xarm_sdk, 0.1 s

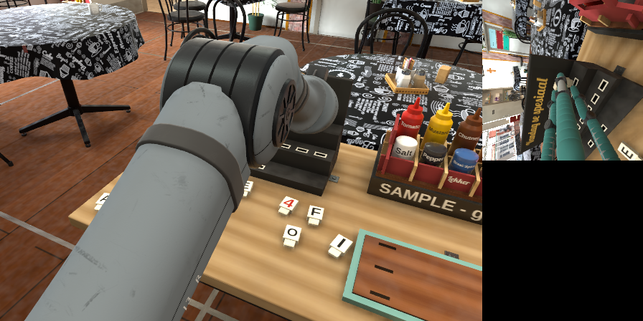R 850 -119 158, 88 3 -47, -23 -85 -47, 35. Base. Camera 153 -252 511, 74 35 -58, 43 -90 1
arm.set_servo_cartesian([849.7, -118.9, 157.8, -135.1, -48.1, -51.5])
arm.set_gripper_position(235)
base.move(0.0, 0.0, 0.0)

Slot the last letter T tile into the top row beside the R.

arm.set_servo_cartesian([849.7, -119.1, 155.3, -135.5, -48.3, -51.2])
arm.set_gripper_position(178)
